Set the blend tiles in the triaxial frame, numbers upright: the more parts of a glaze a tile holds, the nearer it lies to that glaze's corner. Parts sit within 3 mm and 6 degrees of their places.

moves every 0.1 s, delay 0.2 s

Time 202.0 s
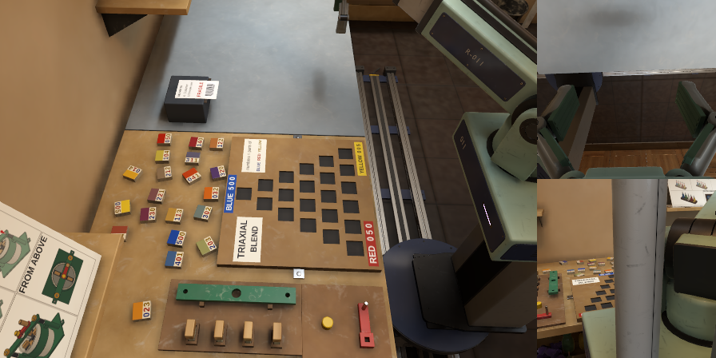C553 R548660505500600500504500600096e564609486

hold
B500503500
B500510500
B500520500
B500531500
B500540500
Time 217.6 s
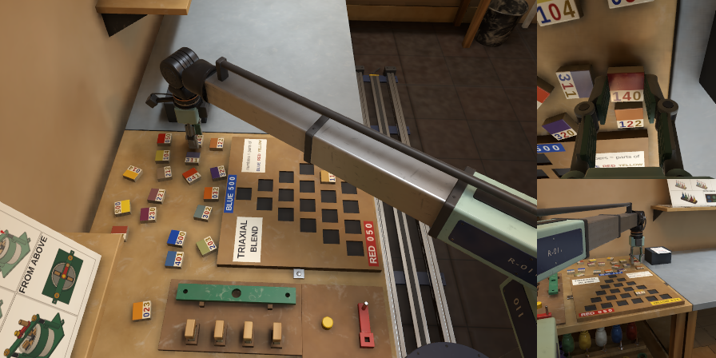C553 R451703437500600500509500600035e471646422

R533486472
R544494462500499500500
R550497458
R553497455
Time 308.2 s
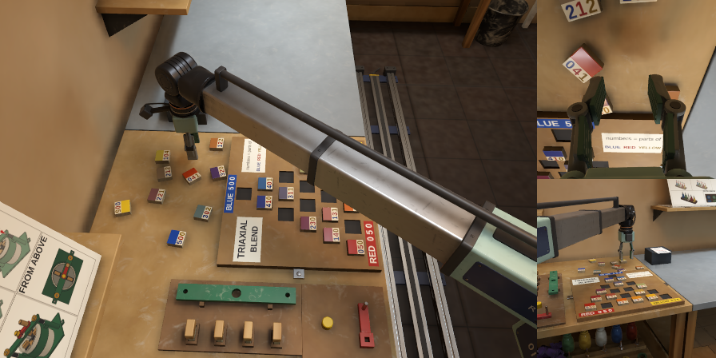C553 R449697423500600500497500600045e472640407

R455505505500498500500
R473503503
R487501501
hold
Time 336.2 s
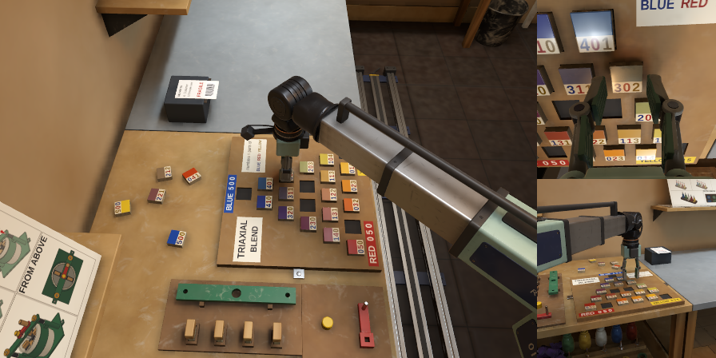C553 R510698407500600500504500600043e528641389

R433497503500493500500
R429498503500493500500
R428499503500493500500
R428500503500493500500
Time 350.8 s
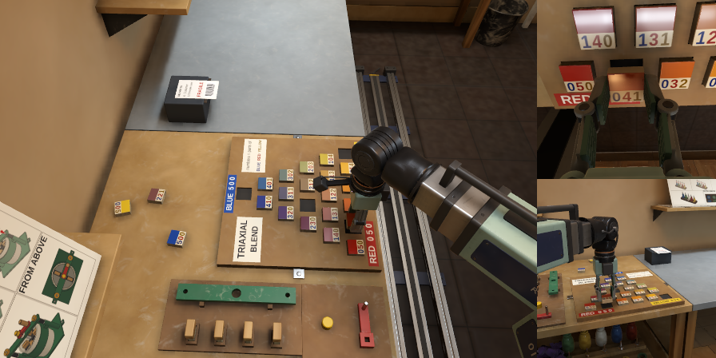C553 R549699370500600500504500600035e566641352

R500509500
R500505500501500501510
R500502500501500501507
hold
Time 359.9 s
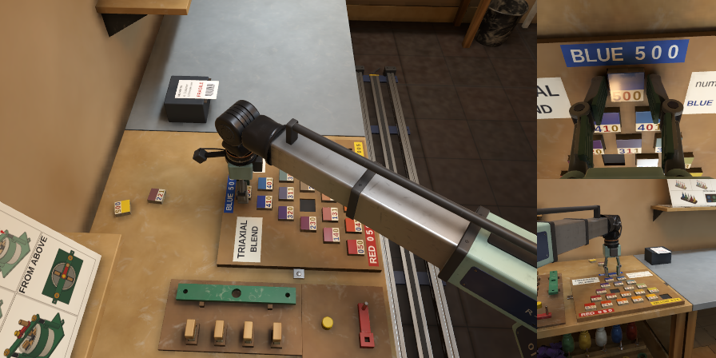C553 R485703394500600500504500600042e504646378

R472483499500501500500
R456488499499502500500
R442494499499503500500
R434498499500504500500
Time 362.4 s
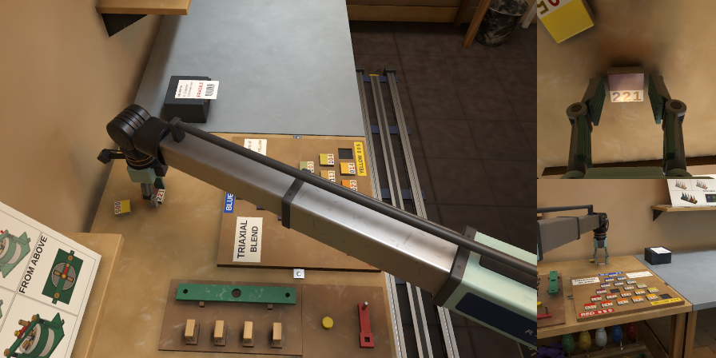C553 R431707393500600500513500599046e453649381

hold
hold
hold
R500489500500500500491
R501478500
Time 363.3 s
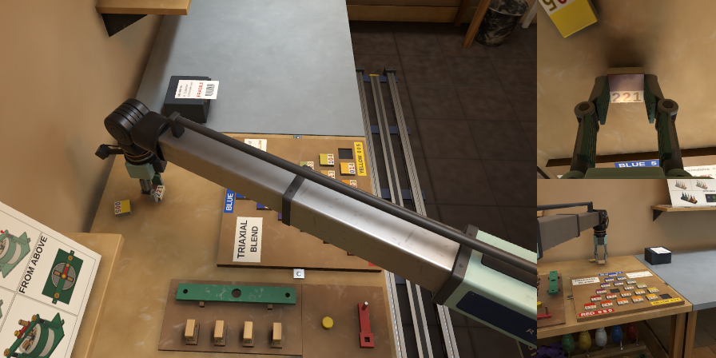C553 R431701393500600500513500599035e453644381

R561493495
R569496494500498500500
R572497494500498500500
R573498494500498500500
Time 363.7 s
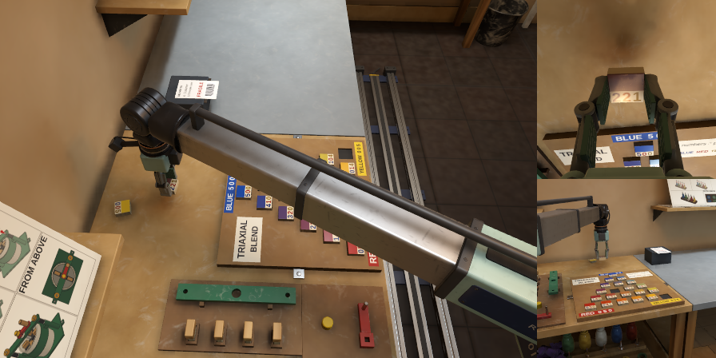C553 R444695392500600500512500599035e465638379

R574499495500498500500
R573500494500498500500
R574501494500497499500
R573503494
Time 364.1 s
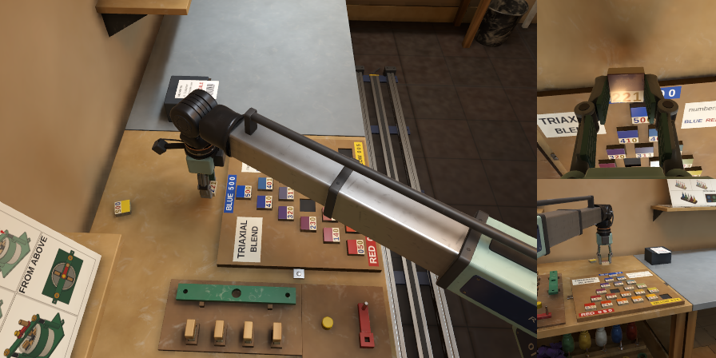C553 R468694390499600500510500600035e489638376

R574504494500498499500
R573506494500498500500
R573506494500498500500
R571507494500498500500
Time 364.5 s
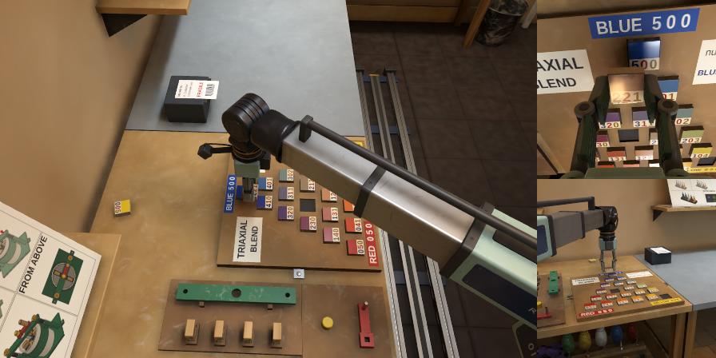C553 R492695388500600500507500600035e512638373

R563506495500498499500
R551506496500498499500
R531504497
R515502499
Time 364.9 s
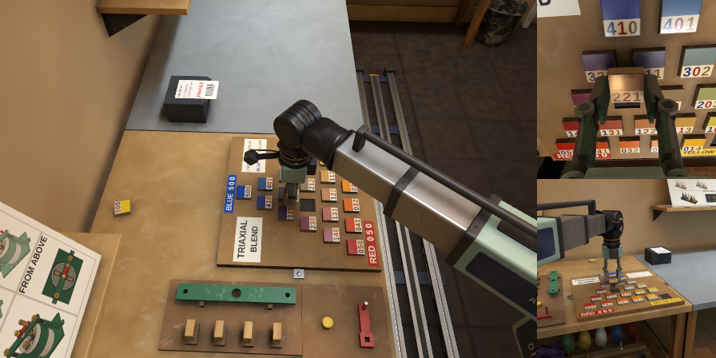C553 R516697386499600500505500600035e535640369

hold
hold
hold
R500508500
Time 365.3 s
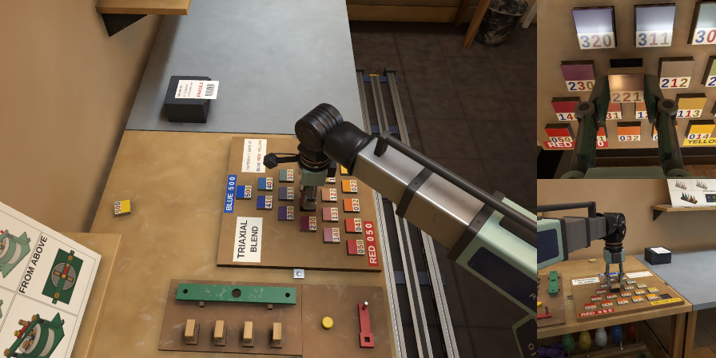C553 R523698385500600500503500600035e542641368

R500516500
R500519500
R500515500
R500509500
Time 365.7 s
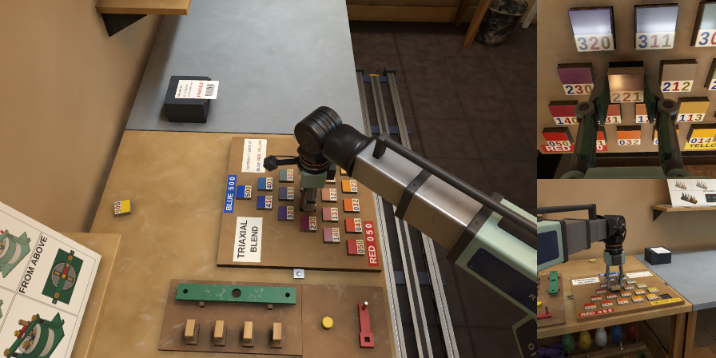C553 R523701385500600500504500600035e541643368

R500505500500500500510
R500502500500500500507
hold
hold
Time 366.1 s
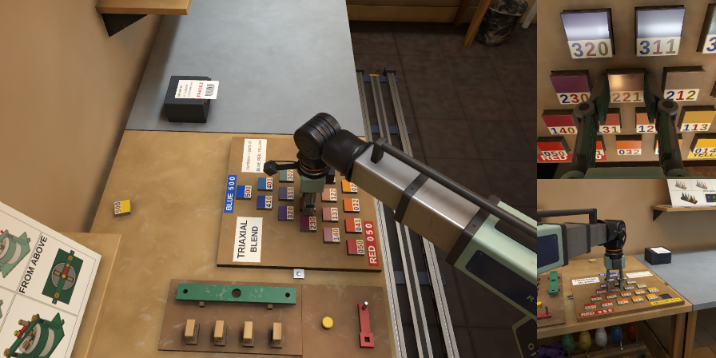C553 R523704386500600500504500600035e541646368

hold
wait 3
R500492500
R499484500
R495478500500501500500
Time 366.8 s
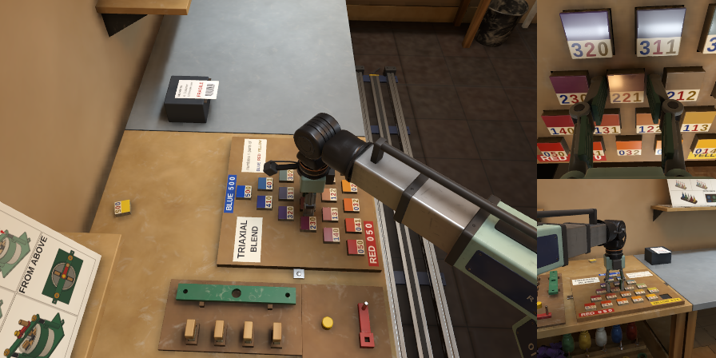C553 R523705385500600500504500600042e541646368

R488477499500504500504
R472483499500509500500
R456489499500514500500
R442495499500519500500
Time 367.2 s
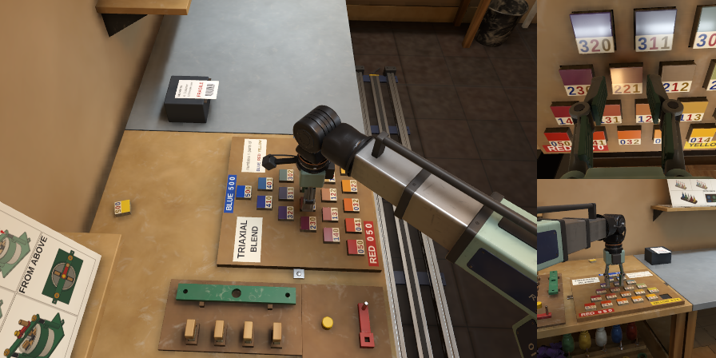C553 R522699385500600500505500600042e540641368

R435498500500522500500
R431498499500523500500
R430498499500523500500
R430498499500523501500
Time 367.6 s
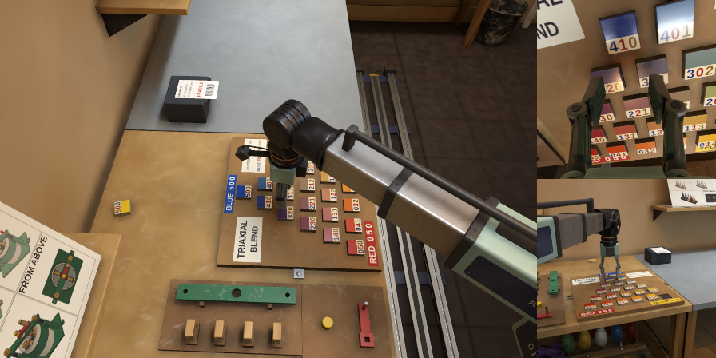C553 R506696385500600500524500597046e525639369

R430499499500524501500
R430500499500524501500
R430501499500524500500
R430502498500523500500
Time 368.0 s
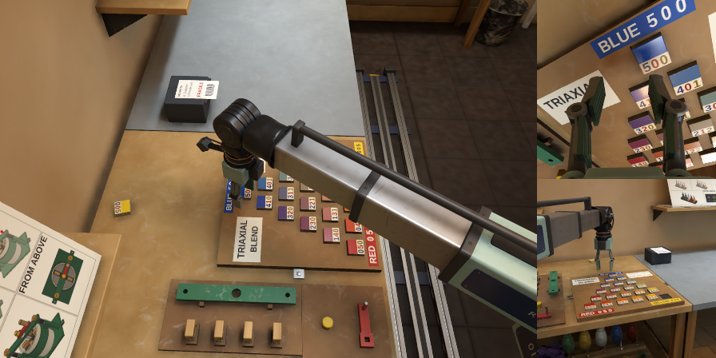C553 R483695385500600500549500587046e503638371

R430502499500523500500
R430503498500523501500
R430504499500523501500
R430505499500523501500
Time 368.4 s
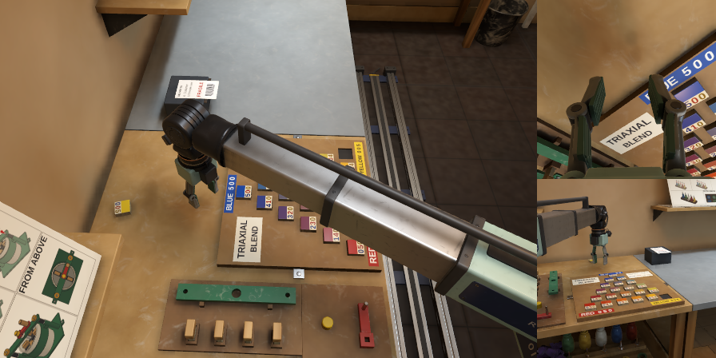C553 R459696385501600500570499571046e480639372

R430505499500523500500
R430506499500524500500
R432506499500523500500
R440506499500520501500
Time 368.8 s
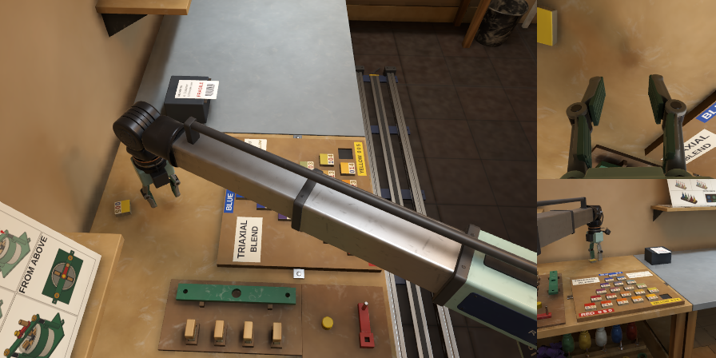C553 R436697385500600500587500550046e458640373

R452504499500516501500
R470502499500510501500
hold
hold
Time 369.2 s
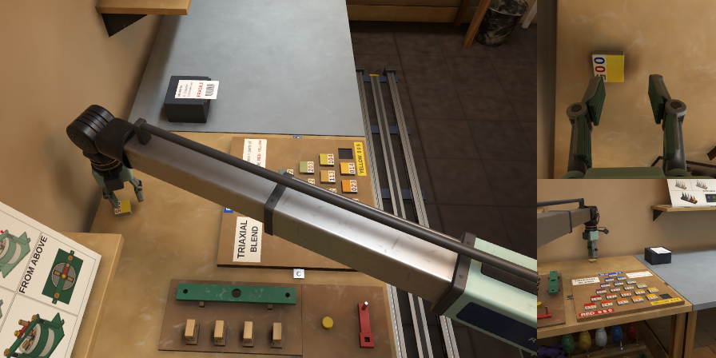C553 R415699384500600500596500528046e438642373

hold
hold
R500511500
R500521500
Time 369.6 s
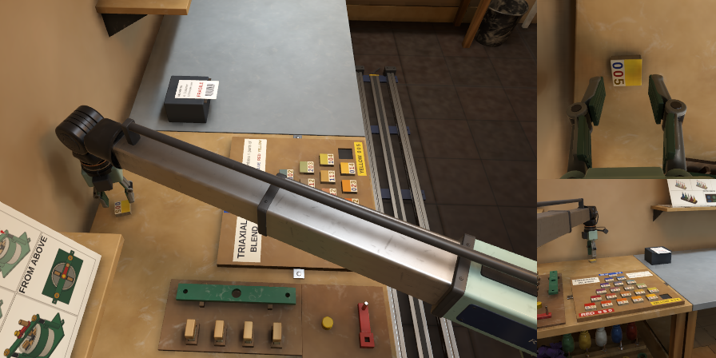C553 R412699384500600500597500524046e434642373

R500524500
R500519501
R500510500
hold
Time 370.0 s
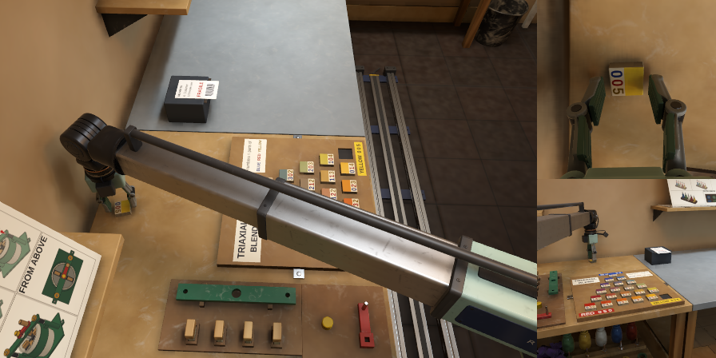C553 R412705384500600500597500524046e434646373

hold
R500500500500500500481
hold
hold
hold
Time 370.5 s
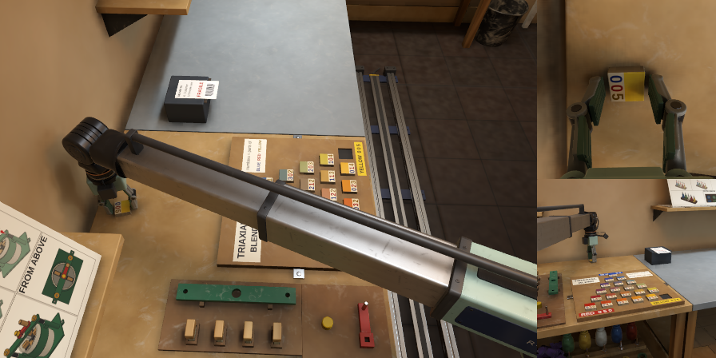C553 R412707384500600500597500524046e434649373

hold
hold
R500500500500500500491
hold
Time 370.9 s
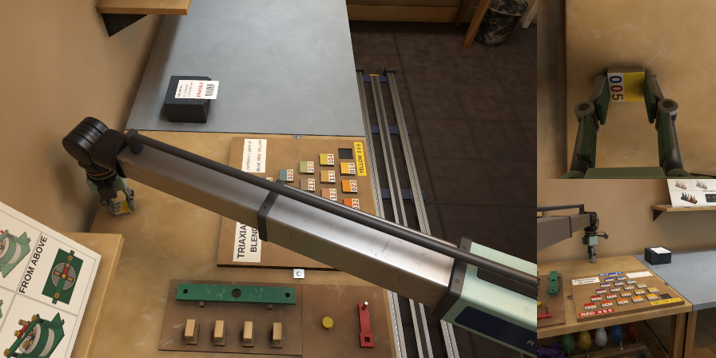C553 R412707384500600500597500524035e434649373

hold
R500490500
R501479500
R505469501500498500500
R512468503500494500500
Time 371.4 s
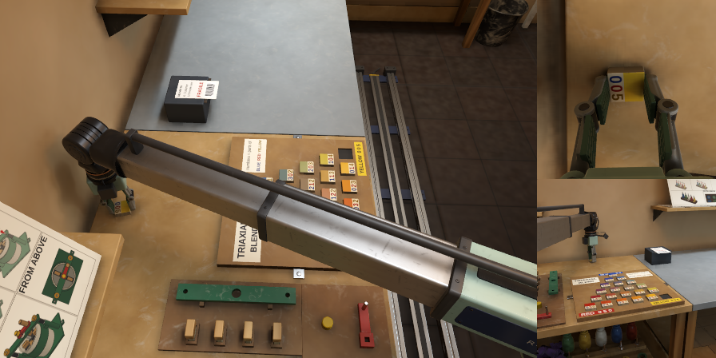C553 R412706384500600500597500524035e434648373

R526476508500485500500
R541486513500475500500
R555494517500468500500
R562497520500463500500
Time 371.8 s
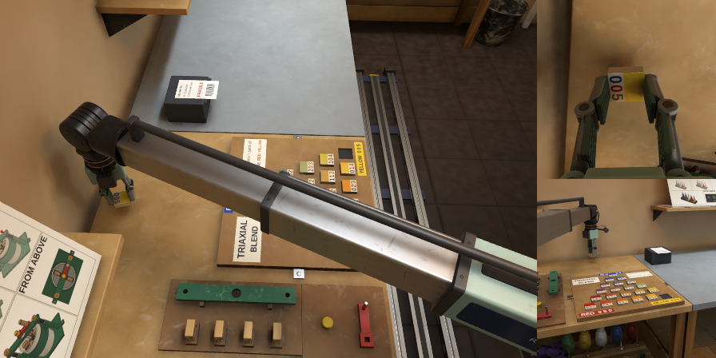C553 R415696385500600500595500530035e438640374

R565498520500462499500
R566498521500461499500
R566498520500461499500
R567498521500460500500
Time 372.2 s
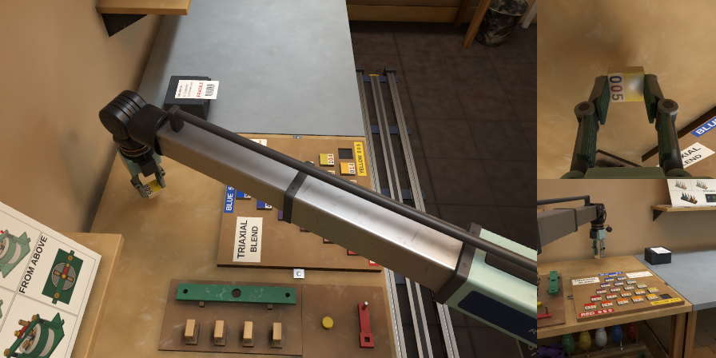C553 R434695391499600500577500564035e456638379

R567499520500460500500
R567499521500460500500
R566500521500460500500
R566500520500460500500
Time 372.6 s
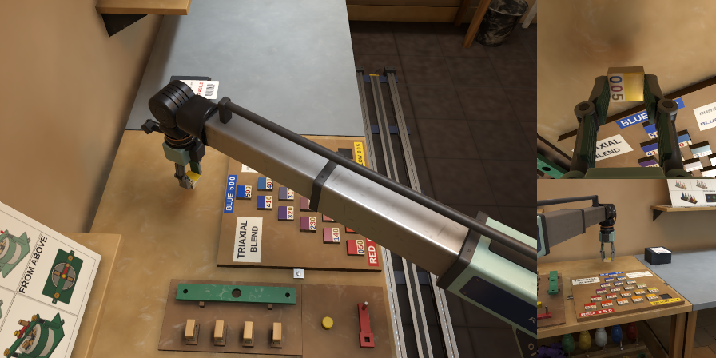C553 R456694398500600500541500591035e477638384

R566500520501460500500
R567501520501461499500
R567501520501461499500
R566502520500460499500
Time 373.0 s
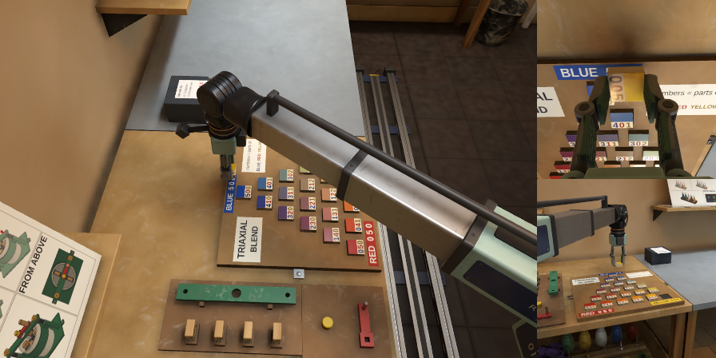C553 R478694404499600499496500600035e498638389

R566502521500460500500
R566503521500460500500
R567503521500460500500
R567504520500460499500
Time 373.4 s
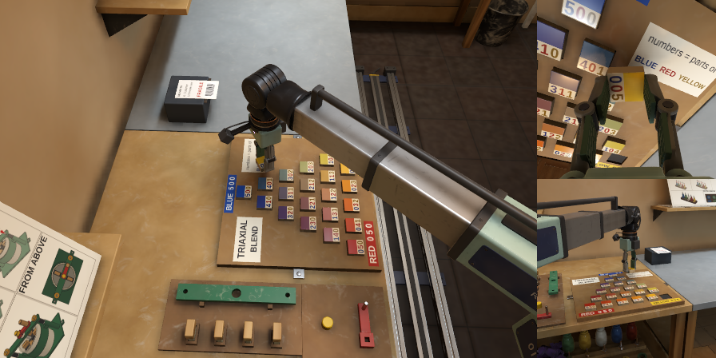C553 R500695411500600500453500588035e518638394

R566504520500460499500
R566504520500461499500
R566504520500461500500
R565505520500462500500
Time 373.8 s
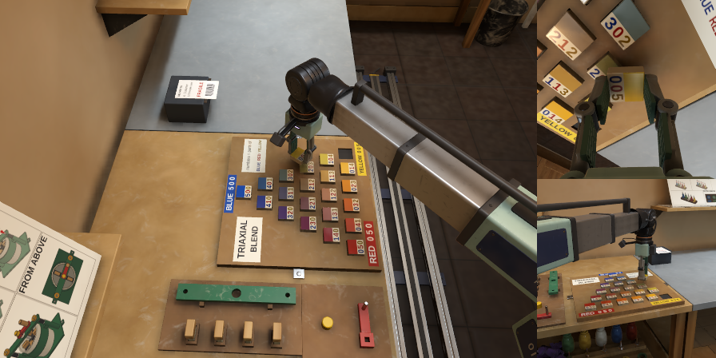C553 R522696418500600500419500559035e538639399

R557504517500466500500
R545504514501472500500
R528502508501482499500
R514501504
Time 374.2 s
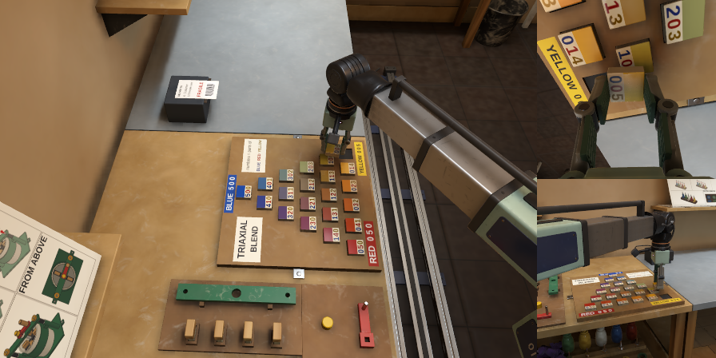C553 R544698424500600499402500519035e557641404

hold
hold
hold
R500508501
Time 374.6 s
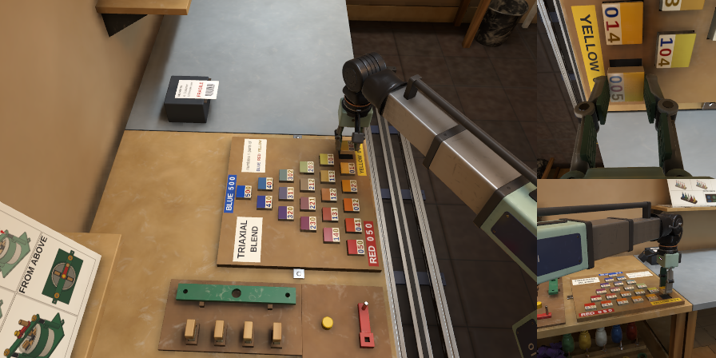C553 R551698426500600500400500504035e563641405

R500515501
R500518501
R500514500500500501500
R500509500
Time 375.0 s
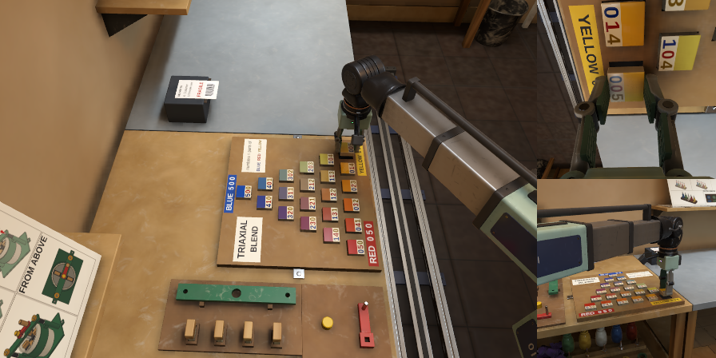C553 R551701427501600500400501504035e563643405

R500505500500500501510
R500502500500500500504
hold
hold
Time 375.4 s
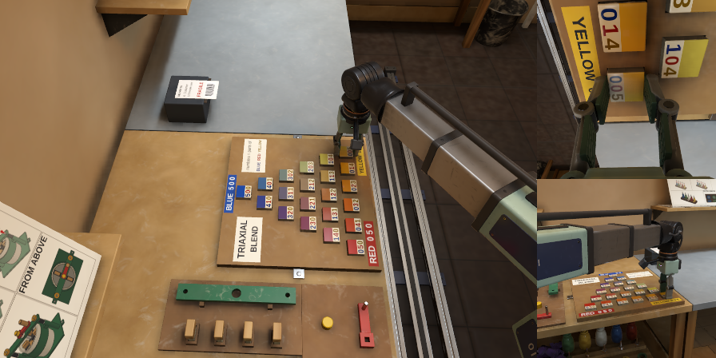C553 R551704427500600500400500504043e563646405

hold
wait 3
R500491500
R500481500
R500466500
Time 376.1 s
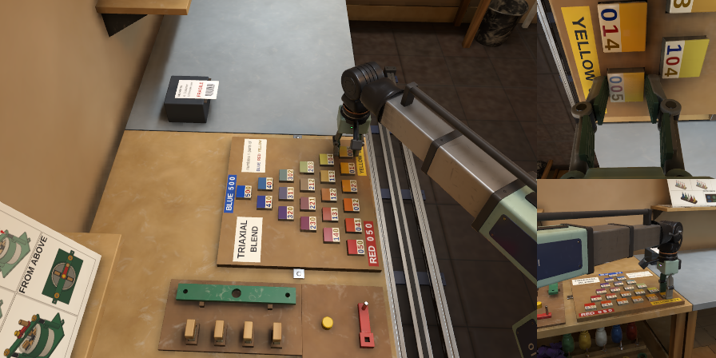C553 R551704427500600500400500504039e563646405

R500455500500500500540
R500443500500500500540
R500437500500500500540
R500441500499500500540
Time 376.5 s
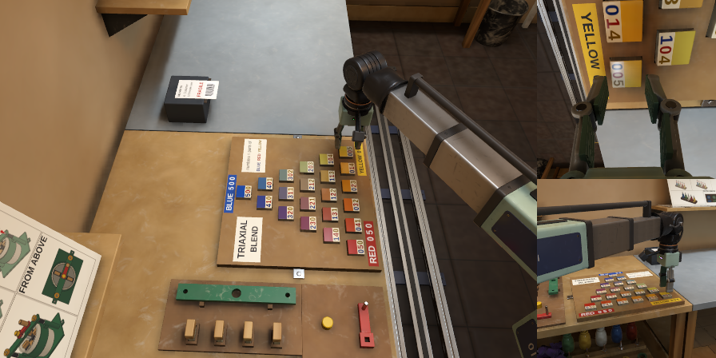C553 R551695427500600500400500504039e563638405

R500450500499500500539
R500469500
R500484500
hold
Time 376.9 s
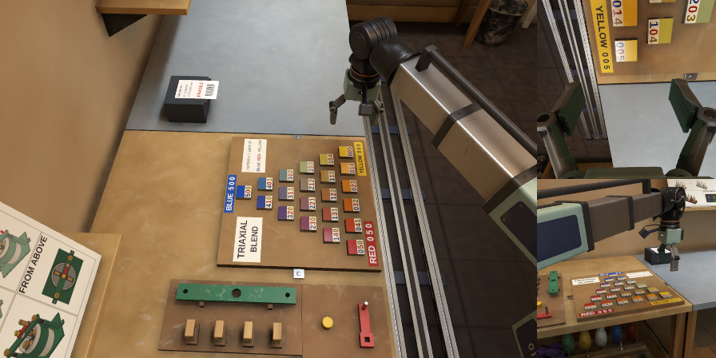C553 R551676427500600500400500504094e563622405

hold
hold
hold
hold
